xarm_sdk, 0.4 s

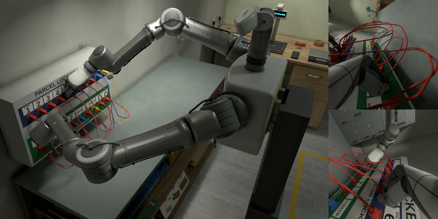R 809 146 343, 62 1 -78, 2 100 3, 4, tips 16 36 134, 17 65 136, 7 48 68, -11 46 60. L 810 305 175, 63 -2 -78, 0 100 -2, 2, tips 17 -38 134, 17 -65 135, 7 -48 72, -11 -45 64. Base. Camera -72 963 1028, 37 -75 -56, -89 -46 3
right.set_servo_cartesian([809.3, 146.4, 342.7, 177.9, 38.4, 177.8])
right.set_gripper_position(35)
right.move_thumb(16.2, 36.0, 133.5)
right.move_index(17.2, 64.7, 135.5)
right.move_middle(7.0, 48.3, 68.2)
right.move_ring(-11.1, 46.4, 60.1)
left.set_servo_cartesian([809.7, 304.8, 174.9, -178.4, 39.0, -178.9])
left.set_gripper_position(17)
left.move_thumb(16.5, -38.0, 133.8)
left.move_index(16.8, -64.6, 135.4)
left.move_middle(7.1, -47.8, 72.0)
left.move_ring(-10.5, -44.5, 64.5)
base.move(0.0, 0.0, 0.0)

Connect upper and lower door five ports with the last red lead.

right.set_servo_cartesian([797.2, 143.5, 352.5, 177.9, 38.3, 177.8])
right.set_gripper_position(71)
right.move_thumb(15.2, 31.8, 133.3)
right.move_index(16.1, 68.2, 135.3)
right.move_middle(7.5, 48.5, 68.4)
right.move_ring(-11.0, 45.6, 60.6)
left.set_servo_cartesian([797.8, 307.3, 194.7, -178.4, 38.8, -178.9])
left.set_gripper_position(105)
left.move_thumb(14.6, -31.0, 134.3)
left.move_index(15.9, -70.7, 135.1)
left.move_middle(7.1, -47.2, 79.4)
left.move_ring(-10.5, -43.2, 71.6)
base.move(-0.2, 0.0, 0.0)
